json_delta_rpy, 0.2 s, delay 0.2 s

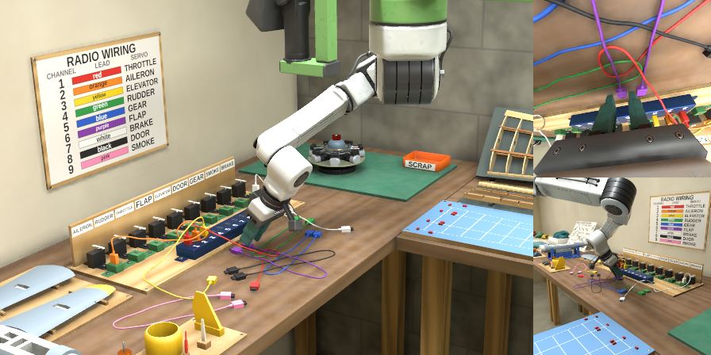R 739 -12 33, 55 -1 -84, 1 100 0, 25. Base. Camera -406 1360 756, 59 -74 -31, -79 -61 -3

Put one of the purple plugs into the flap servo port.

{"arm": {"position": {"x": 0.3, "y": 0.0, "z": -1.9}}}
